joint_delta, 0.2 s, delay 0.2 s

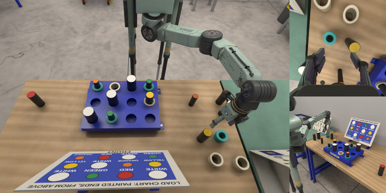R joints -53 105 83 53 -99 -105 -18, 808 279 140, -1 -1 -100, 27 -96 1, 75. Torso joints 618. Base. Camera 1078 -81 770, -54 3 -84, 2 100 3

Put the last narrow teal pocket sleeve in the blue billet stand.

R578498528306538505625500 B500500500
